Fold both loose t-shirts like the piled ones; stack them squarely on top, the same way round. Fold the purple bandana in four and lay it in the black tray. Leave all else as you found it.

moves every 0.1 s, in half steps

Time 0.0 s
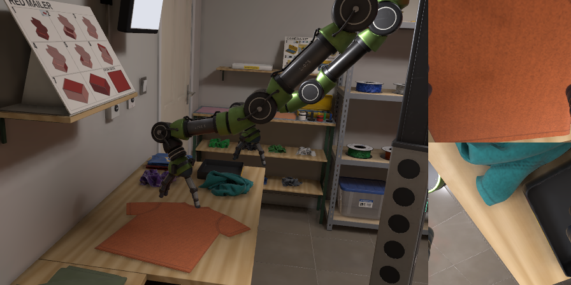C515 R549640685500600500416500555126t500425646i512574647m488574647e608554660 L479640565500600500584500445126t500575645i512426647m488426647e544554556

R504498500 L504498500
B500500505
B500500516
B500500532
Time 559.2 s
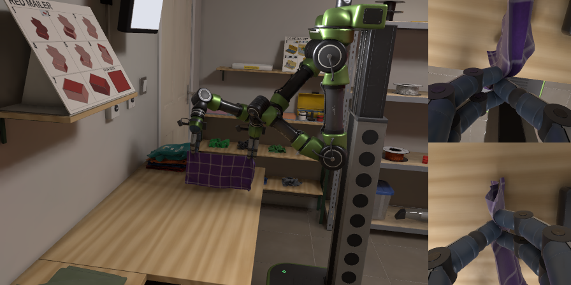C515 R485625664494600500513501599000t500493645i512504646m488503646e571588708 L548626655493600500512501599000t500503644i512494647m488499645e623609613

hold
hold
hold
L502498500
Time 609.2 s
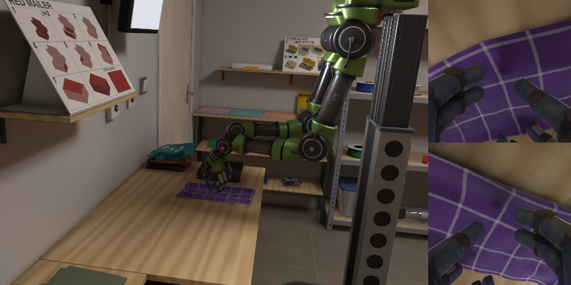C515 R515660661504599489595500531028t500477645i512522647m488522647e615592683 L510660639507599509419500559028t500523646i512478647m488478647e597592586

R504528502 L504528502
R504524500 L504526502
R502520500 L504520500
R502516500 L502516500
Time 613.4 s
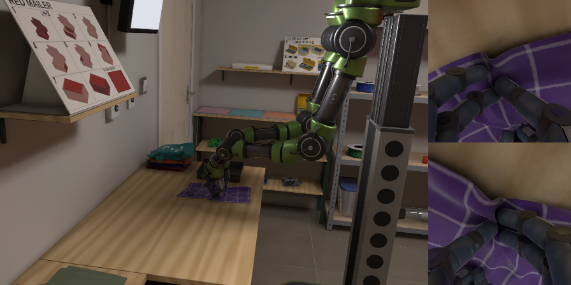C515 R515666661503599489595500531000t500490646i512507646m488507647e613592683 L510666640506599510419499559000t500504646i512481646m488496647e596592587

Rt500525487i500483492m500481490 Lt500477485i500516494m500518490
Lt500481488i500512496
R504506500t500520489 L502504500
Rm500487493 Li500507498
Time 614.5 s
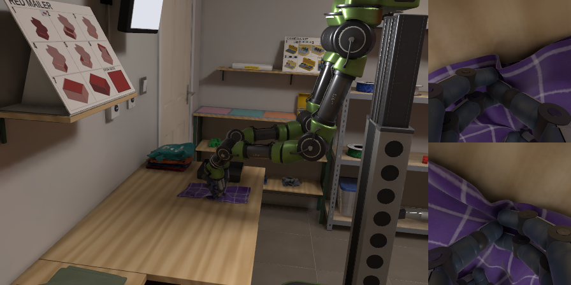C515 R515666661503599489595500531000t500494644i512507646m488501645e614592683 L510666640507599509419500559000t500496642i512490643m488497646e596592587

R504476502500498500500 L502472500
R504468502 L502468500
R502466500 L502466500
R502466500 L502464500
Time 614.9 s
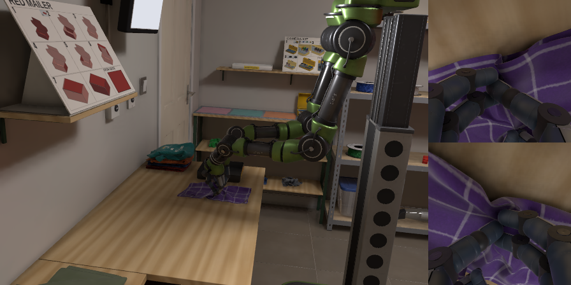C515 R515662661503599489595500532000t500495644i512507646m488500644e615592683 L510662640506599510419500559000t500496642i512490643m488497646e597592586

R500466500 L502464498
R502466500 L502466498
R502468502 L500468500t500489491m500516492
R502470502 L500470500t500491493i500505498m500514493
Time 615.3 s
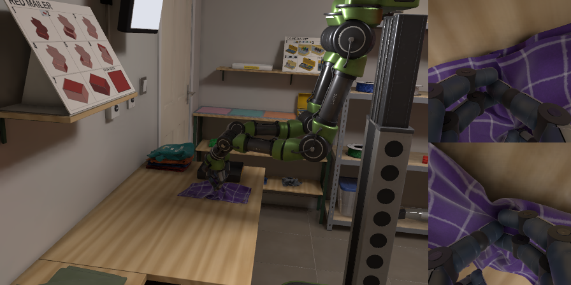C515 R515657661503599489595500532000t500495644i512507646m488500644e616593683 L510657640506599510419500559000t500496642i512490643m488497646e598592586

R502476500 L500474500t500497497i500500501m500509496
R502482500 L502482500t500502500i500494502m500503499
L502488500t500505502i500492503m500500501
L502494500t500504501i500493502m500499500
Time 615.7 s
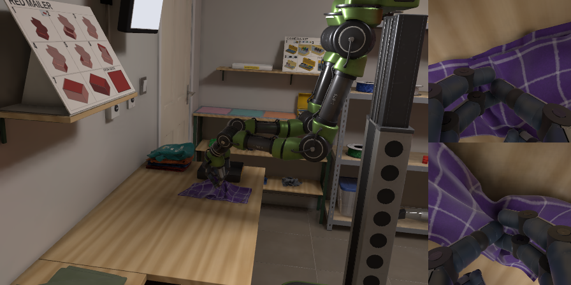C515 R515654661504599489595500532000t500495644i512507646m488500644e616593683 L510653640506599510419500559000t500501643i512486645m488497646e598592586

Lt500503501
hold
Lt500502500
Lt500503500
Lm500499501
Lm500498501
Lt500505503i500503501m500495502
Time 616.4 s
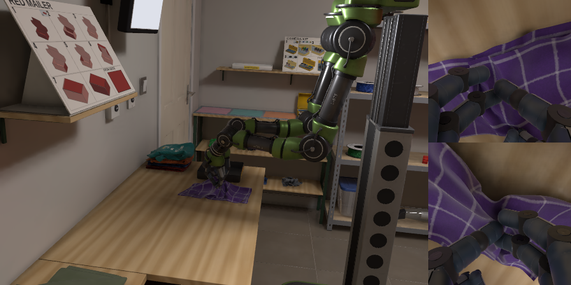C515 R515654662504599489595500532000t500495644i512507646m488500644e616593683 L510653640507599510419500559000t500503642i512482646m488497646e598592586

hold
Lt500505502i500504501
Lt500502500i500506500m500499500
Lt500499500i500506500m500501500
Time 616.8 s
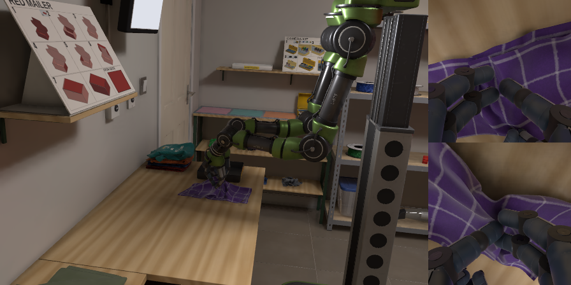C515 R515654662504599489595500532000t500495644i512507646m488500644e616593683 L510653640507599510419500559001t500508645i512487647m488493647e598592586

Li500506499
Li500506500
Li500506500m500501500
Lt500497498i500504498m500505498
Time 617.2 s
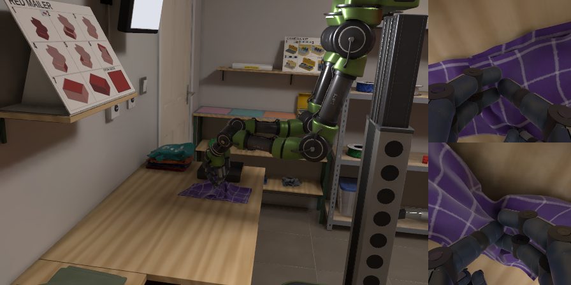C515 R515654662504599489595500532000t500495644i512507646m488500644e616593683 L510653640507599510419500559000t500507645i512494647m488494647e598592586

Lt500488494i500509495m500512495
Lt500481489i500514492m500517491
Lt500485492i500511495m500513493
Lt500493496i500505497m500507496
Lt500500501i500499500m500502499
Lt500503501i500497501m500499500
hold
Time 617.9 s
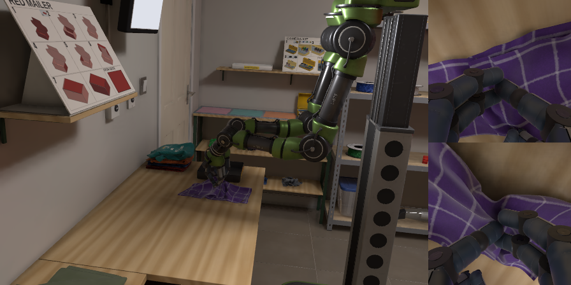C515 R515654662504599489595500532000t500495644i512507646m488500644e616593683 L510653640507599510419500559000t500504643i512495645m488496646e598592586

hold
hold
hold
Li500501500
hold
hold
hold
hold
hold
Lm500501500
hold
hold
hold
hold
hold
hold
hold
Lt500499501
Lm500502499
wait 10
R502502500 L502496498t500501500i500499500m500500499
R502506500 L502494496t500508501i500493501m500493501
R500512498 L500492494t500516501i500486501m500484501
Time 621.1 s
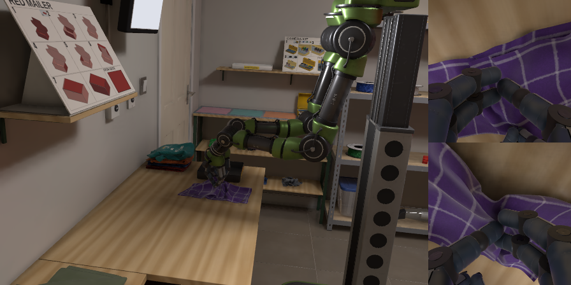C515 R515654662504599489595500532000t500495644i512507646m488500644e616593683 L510653640507599510419500559000t500509645i512491646m488493647e598592586

R500518498 L500490492500502500500t500518501i500483500m500482500
R500526498 L500486490t500513500m500486500
R502530498 L500484490t500507500i500493500
R502532498498500500500 L500482490
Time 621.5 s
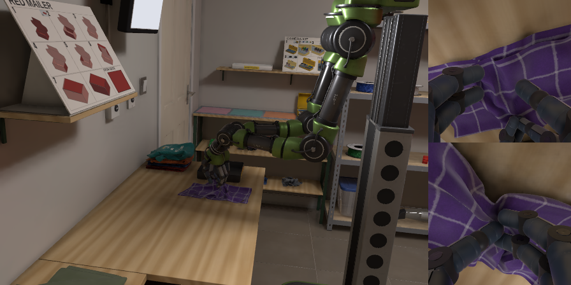C515 R515658661504599489595500532000t500495644i512507646m488500644e615593683 L510651638507599509420500559030t500524645i512477646m488477647e598592585

R502534498 L500482490
R500532498 L500484488500502500500
R500528498 L500484490
R502522498 L500488492
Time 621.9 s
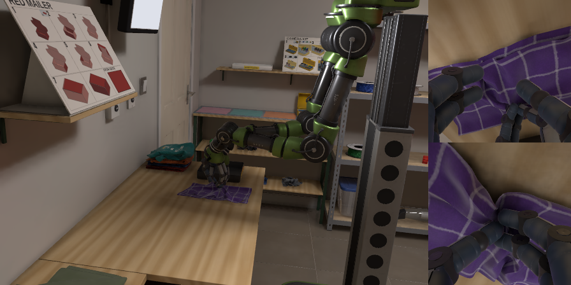C515 R515663661504599488595500532000t500495644i512507646m488500644e614592683 L509649637507599510420500560031t500525645i512477646m488477647e599593585

R502516498 L500490494
R502510500
hold
hold
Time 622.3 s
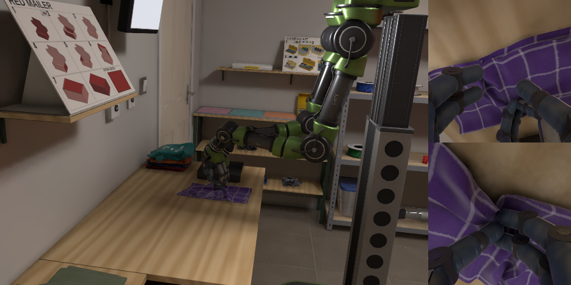C515 R515665661504599488595500532000t500495644i512507646m488500644e614592683 L509648636507599509420500560031t500525645i512477646m488477647e599593585

R502500500
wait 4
Rt500515491i500486493m500491495
Rt500502497i500498497m500504499
Rt500486501i500512500m500516502
Rt500484502i500516501m500522502
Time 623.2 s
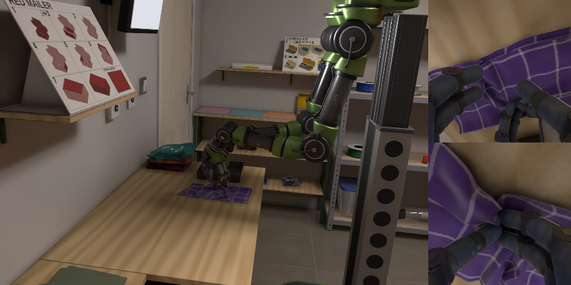C515 R515665661504599488595500532004t500489644i512512645m488509645e614592683 L509648636507599509420500560031t500525645i512477646m488477647e599593585

Rt500481503i500516502
Rt500489501i500509501m500511501
Rt500493500
Ri500501500
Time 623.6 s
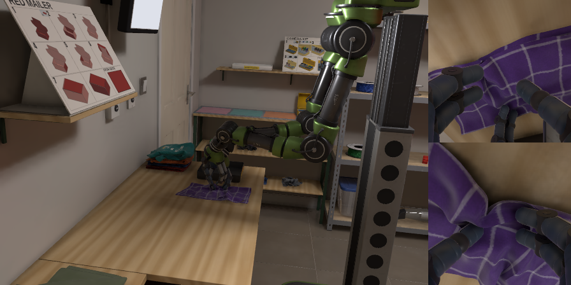C515 R515665661504599488595500532032t500475645i512524647m488523647e614592683 L509648636507599509420500560031t500525645i512477646m488477647e599593585

hold
hold
hold
Rt500499501
hold
Rt500500501
hold
hold
hold
Rt500501499
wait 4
R502494500
R502490500
R502482500
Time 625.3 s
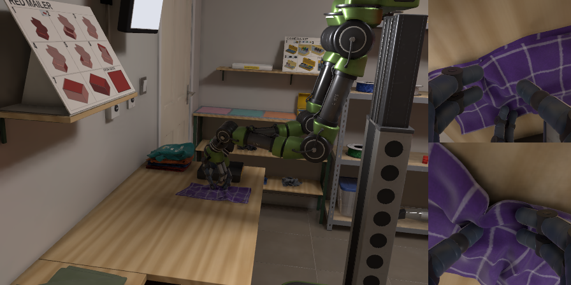C515 R515665661504599488595500532031t500475645i512524647m488523647e614592683 L509648636507599509420500560031t500525645i512477646m488477647e599593585

R502474502
R502466502500498500500
R502462502
R502458502502498500500
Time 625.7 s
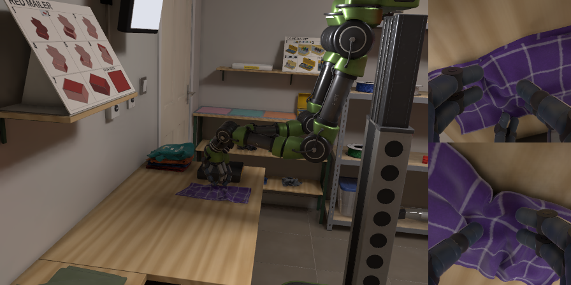C515 R515660661504599488595500532031t500475645i512524647m488523647e615592683 L509648636507599509420500560031t500525645i512477646m488477647e599593585

R502458502502498500500
R502460502
R502462502500498500500
R502470500500498500500
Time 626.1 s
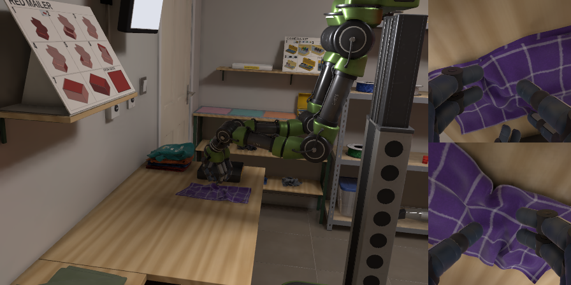C515 R515655662504599489594500533031t500475645i512524647m488523647e615593683 L509648636507599509420500560031t500525645i512477646m488477647e599593585

R502478500
R500486500
hold
hold
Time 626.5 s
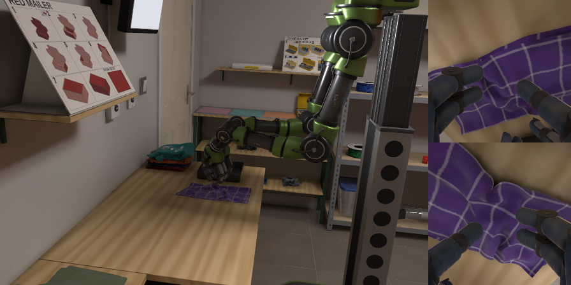C515 R515652662504599489594500534031t500475645i512524647m488523647e615593683 L509648636507599509420500560031t500525645i512477646m488477647e599593585

hold
hold
R502494500 L502494498
R502482500e500484500 L502482498e496484500
R502464500e500466500 L502464500e496466500
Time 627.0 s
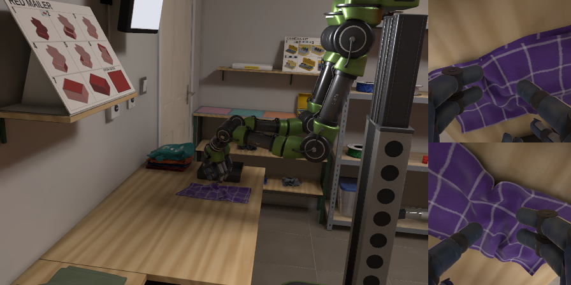C515 R515650662504599489594500534031t500475645i512524647m488523647e615592683 L509646636507599509420500560031t500525645i512477646m488477647e599592585

R502446498e500450500 L502446500e496450502
R504432498e498444500 L502432500e496444502
R504432498e498442500 L502432500e496442502
R502436500e498442500 L502436500e496442502
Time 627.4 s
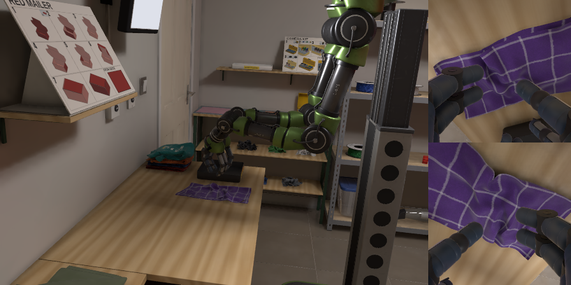C515 R515640662504599489594500534031t500475645i512524647m488523647e616584683 L509637636507599509420500560031t500525645i512477646m488477647e599584585

R502440500e498442500 L502440500e496442502
R500446500e498442500 L502446500e496442502
R502456500e498442500 L502456500e496442500
hold
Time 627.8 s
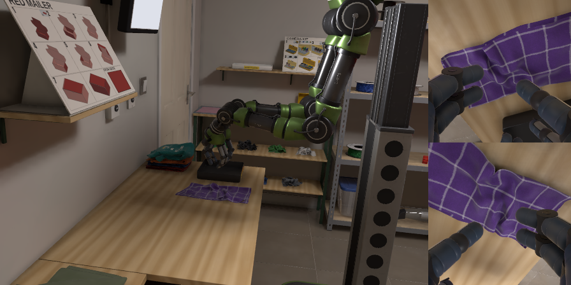C515 R515632662504599489594500534031t500475645i512524647m488523647e615575683 L509629636507599509420500560031t500525645i512477646m488477647e599575585

R502486500
hold
hold
hold
R502498500500494502500 L502498496502506502500t500505500i500495500m500495500
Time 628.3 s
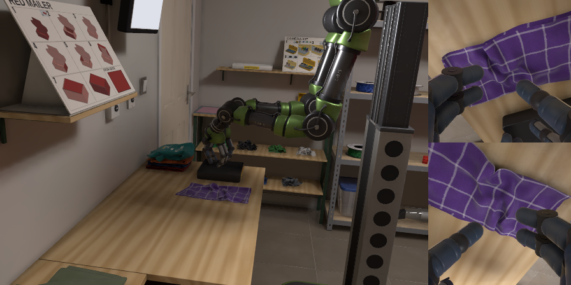C515 R515632662504599489594500534031t500475645i512524647m488523647e615573683 L509628636507599509420500560031t500525645i512477646m488477647e599573585

R504500502500488502500 L502498490502512504500t500513500i500486500m500486500
R506504504500480504500 L504500484502520506500t500516500i500483500m500483500
R508506508498472506500 L507502478504528508500
R508508510498464508500 L509504472504536510500
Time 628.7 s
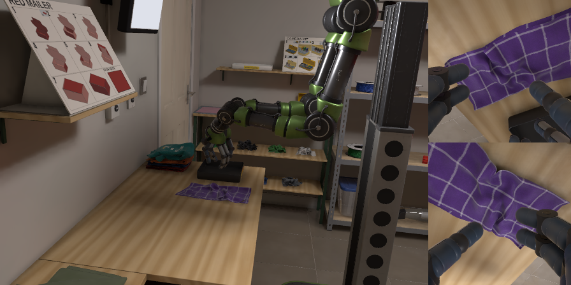C515 R515632662503599489591502542031t500475645i512524647m488523647e616573684 L509628634505599510426497567061t500540645i512461647m488461647e600573583

R510510510498458508500 L511506466504542512500
R510510510498456508500 L511506466504546514500i500499500
R512510510498454508500 L511506464504548516500
R510510510498452508500 L511506466504548516500
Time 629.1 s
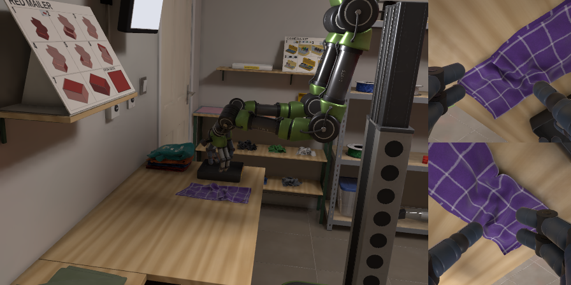C515 R517634664502599489578506562031t500475645i512524647m488523647e616573685 L511629629501599511444491582066t500542645i512459647m488459647e603574581

R512512510498452508500 L511504466504548516500
R512512510498452510500 L511504468502548516500
R512512508498452510500 L513506468502548516500
R512512508498452510500 L515506468502548516500
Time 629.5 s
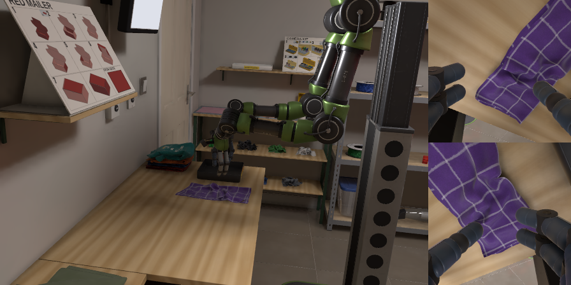C515 R518636666500599488559510580031t500475645i512524647m488523647e615572685 L512630624495599513469486594066t500542645i512459647m488459647e605574579

R512512508498452508500 L515506470502548516500
R512512506498450508500 L515506470500548518500
R514512506500450508500 L515506472500548518500
R512512504500450508500 L515508472498548518500
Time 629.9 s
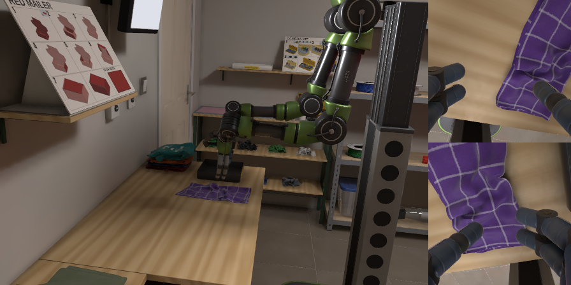C515 R520638667499599487535513593031t500475645i512524647m488523647e612572686 L514631619489598515495484599066t500542645i512459647m488459647e606574578

R512512504500450510500 L517508474498548518500
R514514502498450508500 L519508474498548518500
R516514502498450508500 L519508474496548518500
R516514500498452508500 L519508474496548518500
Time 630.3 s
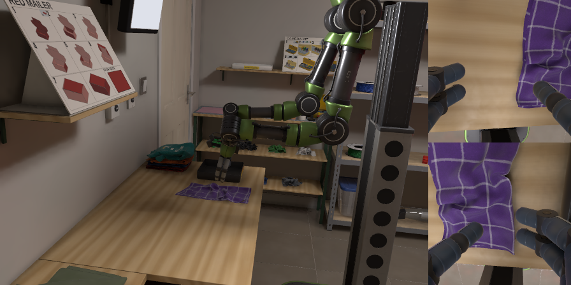C515 R522641667497599486508514599031t500475645i512524647m488523647e609571687 L516633615483597517523487596066t500542645i512459647m488459647e607574578

R516514500498452510500 L519508476496546518500
R518514500498450510500 L519508474496546518500
R520514501498450510500 L521506475496546518500
R520514501500450510500 L521506475494546518500
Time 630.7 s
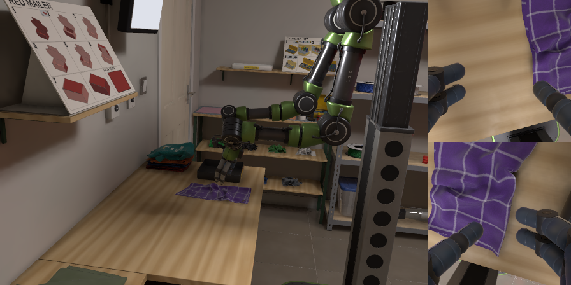C515 R524643667496599484481515597031t500475645i512524647m488523647e607570687 L519634611478596520547493588066t500542645i512459647m488459647e609574577

R522514501500450510500 L521508477494546518500
R522514501500450510500 L523508477493544520500
R522514501498452510500 L523508479493544520500
R520514499498452510500 L523508479493544520500
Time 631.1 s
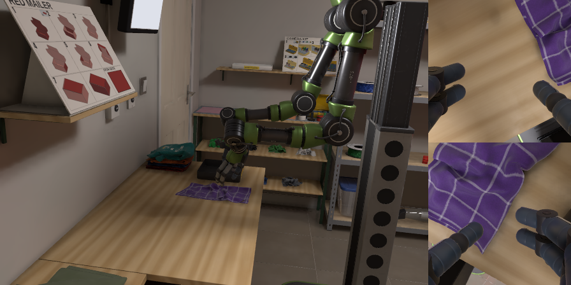C515 R527645667495598482455513588031t500475645i512524647m488523647e605570687 L522636607473594523568502574066t500542645i512459647m488459647e611575577

R520514499498452510500 L523510479491544520500
R520516499500450512500 L523510479491544520500
R518516500500450512500 L525510481491542520500
R518516500500450512500 L524508483491542522500
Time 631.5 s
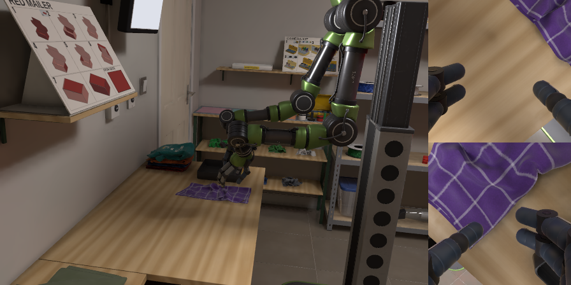C515 R530648667494598480432510573031t500475645i512524647m488523647e604569687 L525637604469591526583513555066t500542645i512459647m488459647e614575577

R516516500500452512500 L524508485491542522500
R514516498500452512500 L524508487491540522500
R512518498500452512500 L524510487491540524500
R510516500500450512500 L524510489489540524500
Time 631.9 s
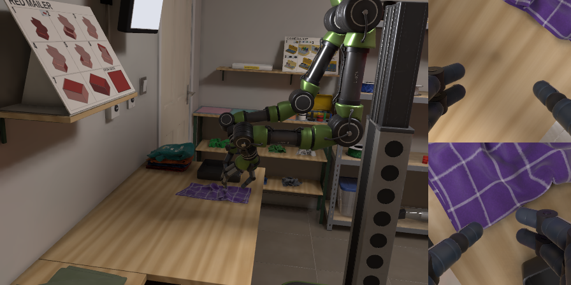C515 R532651667493597478415505552031t500475645i512524647m488523647e602569686 L528639602464589529590525535066t500542645i512459647m488459647e619575576

R508518500502450510500 L524510491489538524500
R504518500502450510500 L524510495489538524500
R502518498502452512500 L524508495489536524500
R502518496502452512500 L524510497489536526500
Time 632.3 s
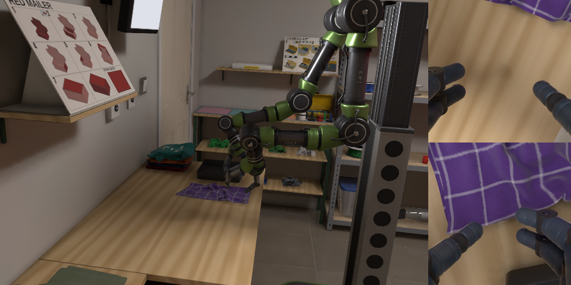C515 R532654667493597476404500528031t500475645i512524647m488523647e600568685 L532640601459585532591539514066t500542645i512459647m488459647e624574576

R502520496502452510500 L524510497489534526500
R500518494502454510500 L522508497489532524500
R500518494502460508500 L520508497491528522500
R500514496502468506500 L516506496494522518500
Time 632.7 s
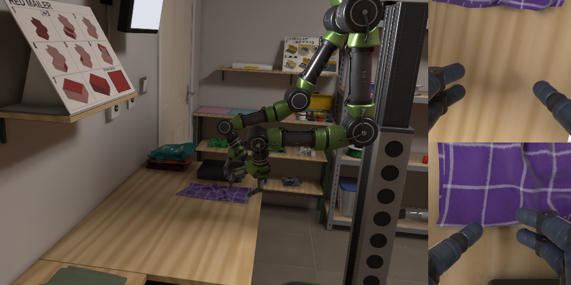C515 R532657666494597475400494503031t500475645i512524647m488523647e597567684 L535642600454581536586551495066t500542645i512459647m488459647e630574576

R500510496500476506500 L512506498496516514500
R502506498500484504500 L508502500496510510500
hold
R502500500
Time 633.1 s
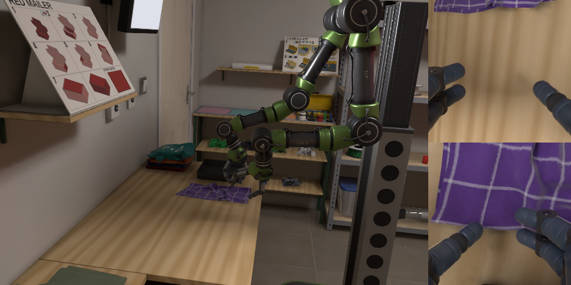C515 R532659666494597475401492492031t500475645i512524647m488523647e596566683 L536642600452579537582556488066t500542645i512459647m488459647e633573575

hold
hold
hold
R502502500
R500506498
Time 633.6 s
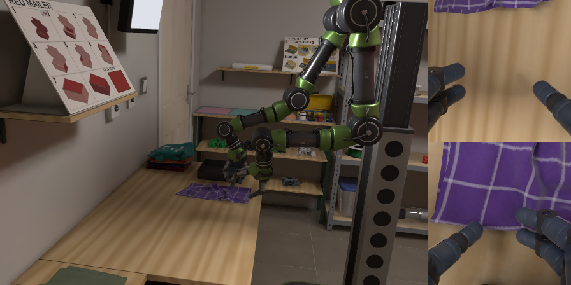C515 R532659666494597475401492492031t500475645i512524647m488523647e596566683 L536642600452579537582556488066t500542645i512459647m488459647e634573575

R500510498
R500512496
R502514496
R502514496
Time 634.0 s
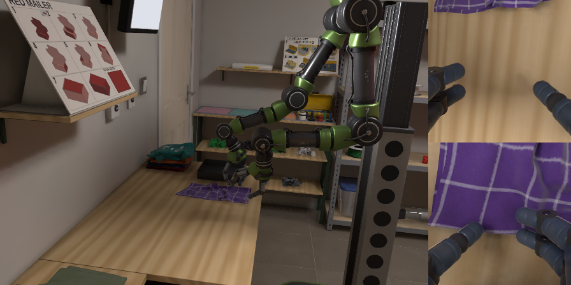C515 R532661665494597475401492492031t500475645i512524647m488523647e594565683 L536642600452579537582556488066t500542645i512459647m488459647e634573575

R500514498
R500514498
R500514498
R500514496
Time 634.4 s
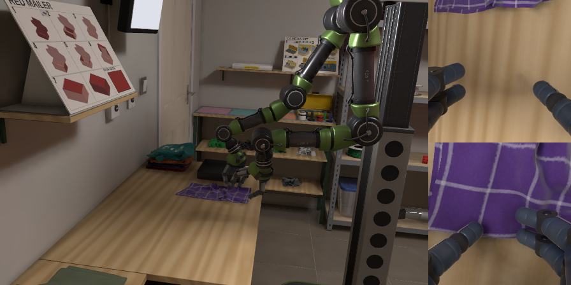C515 R532664665494597475401492492031t500475645i512524647m488523647e592564682 L536642600452579537582556488066t500542645i512459647m488459647e634573575

R502512496
R502508498
R502504498
hold
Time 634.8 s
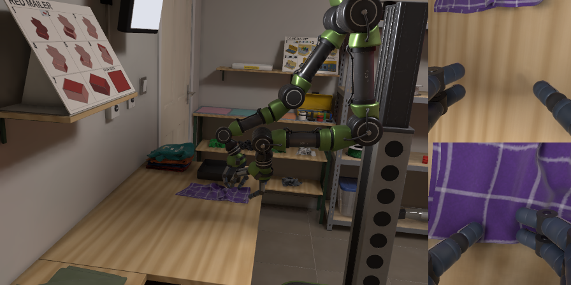C515 R532665664494597475401492492031t500475645i512524647m488523647e590563682 L536642600452579537582556488066t500542645i512459647m488459647e634573575

R502500500
Rm500501500
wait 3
R502500500500502500500
hold
hold
R502502500
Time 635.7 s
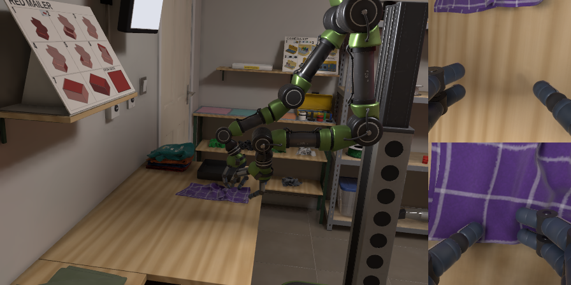C515 R531665664494597475401492493031t500475645i512524647m488524647e590563682 L536642600452579537582556488066t500542645i512459647m488459647e634573575

hold
hold
R506498500
R508498498
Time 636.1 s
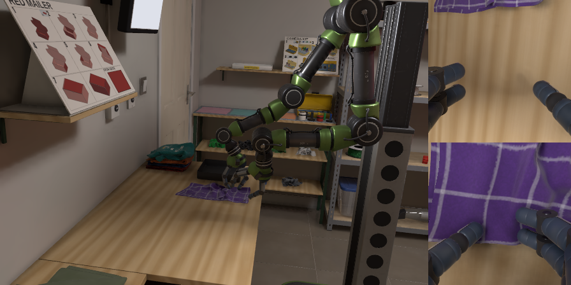C515 R532665664494597475401492493032t500475645i512524647m488524647e590563682 L536642600452579537582556488066t500542645i512459647m488459647e634573575

R514500498m500499500
R518500496
R522500497
R526500497
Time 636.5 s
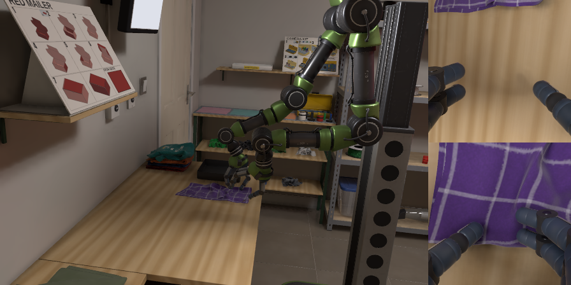C515 R534666664494597475401492493031t500475645i512524647m488524647e593565682 L536642600452579537582556488066t500542645i512459647m488459647e634573575

R528500495
R528502495
R528502495
R526502497
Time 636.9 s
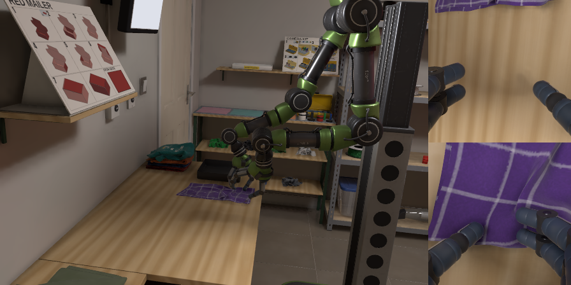C515 R538666663494597475401492493031t500476645i512524647m488524647e598567682 L536642600452579537582556488066t500542645i512459647m488459647e634573575

R526502497t500499501
R522502497
R520502497
R516502498
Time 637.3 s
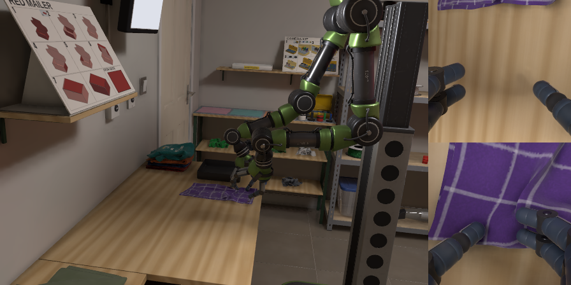C515 R541666662494597475401492493029t500477645i512524647m488524647e602569682 L536642600452579537582556488066t500542645i512459647m488459647e634573575

Rt500497501
Rt500496501
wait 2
Rt500495501
R506502500500498498500
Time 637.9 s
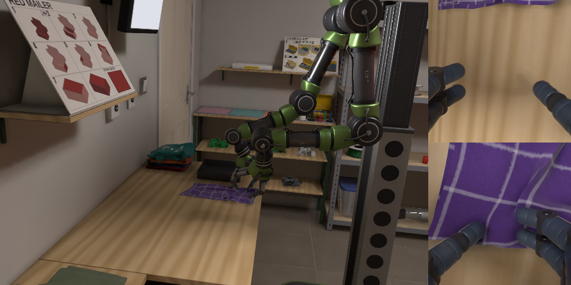C515 R542666662494597475401492493031t500476645i512524647m488524647e603569682 L536642600452579537582556488066t500542645i512459647m488459647e634573575

R510502498
R514502498502496500500
R520502497502494500500t500496501
R524502497500492500500
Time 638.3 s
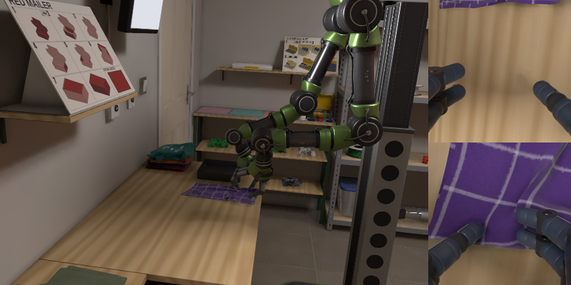C515 R544666662495597475401493490032t500475645i512524647m488524647e604569682 L536642600452579537582556488066t500542645i512459647m488459647e634573575

R526500495500492500500
R528500493500492500500
R530500493500492500500
R530502493500490500500t500498501
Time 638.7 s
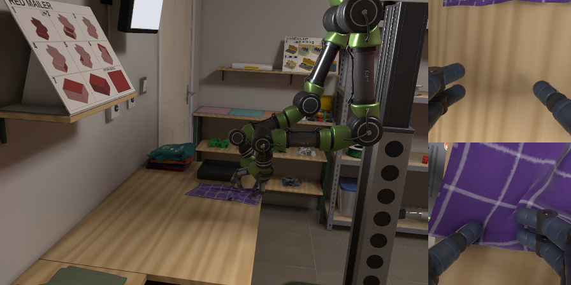C515 R548666661497597475401493486033t500473646i512524647m488524647e608571682 L536642600452579537582556488066t500542645i512459647m488459647e634573575

R530500493500490500500
R530500493500490500500t500499500
R530500493500492502500t500499500
R528500493500492502500
